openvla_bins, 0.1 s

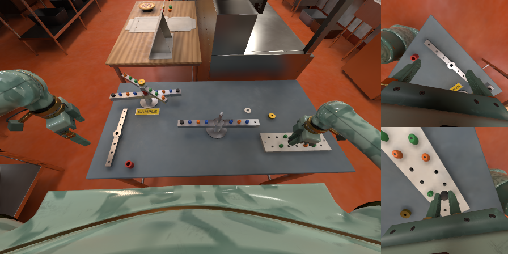R 468 62 607, 1 51 86, -32 82 -48, 19. L -403 13 492, 1 51 86, -52 -73 44, 110. Base. Camera 616, 0 -51 -86

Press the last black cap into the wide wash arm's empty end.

115 117 127 128 127 130 0 128 128 128 128 128 128 255 128 128 128
